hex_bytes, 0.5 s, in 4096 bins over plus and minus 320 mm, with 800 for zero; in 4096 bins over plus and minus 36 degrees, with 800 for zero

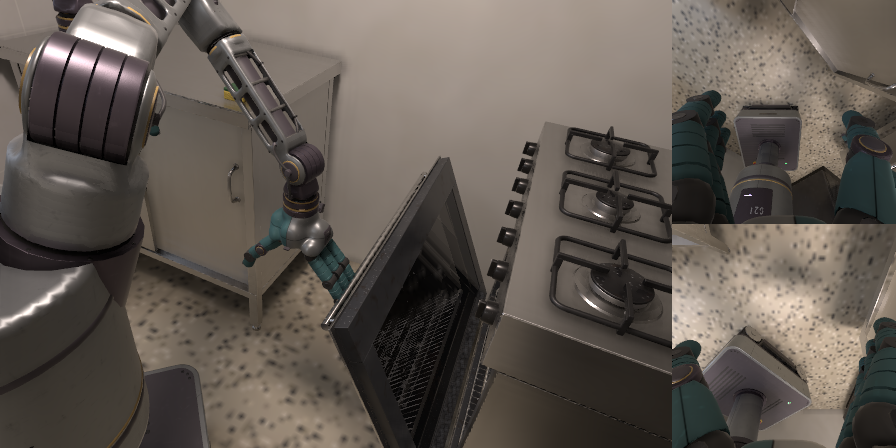R -32 828 873, 1 100 -1, 91 -1 -40, 202, tips 0 -152 211, 37 150 218, 0 150 218, -37 150 218. L -554 534 1083, 0 100 0, 94 0 34, 202, tips 0 120 232, 37 -117 234, 0 -117 234, -37 -117 234. Camera 1386, 5 58 81, 100 -8 0

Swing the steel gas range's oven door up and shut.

7F5A716B98877ED80300080080080080080B7F48008008008008087F47FD806800800800802000800800800800800800800800800800800800
